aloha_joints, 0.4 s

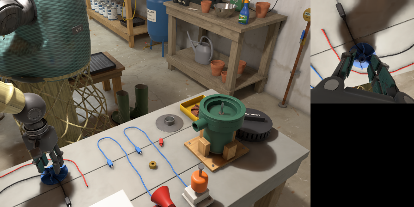R joints 148 61 -14 141 -116 -41 -44, 370 -416 51, 0 0 -100, -92 -39 0, 42. Torso joints 702. Camera 954 -755 688, -39 72 -57, 89 46 -3
[2.580, 1.065, -0.253, 2.466, -2.031, -0.717, -0.776, 0.38, 0.702]

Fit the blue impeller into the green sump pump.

[2.542, 1.087, -0.232, 2.454, -2.064, -0.726, -0.763, 0.38, 0.702]
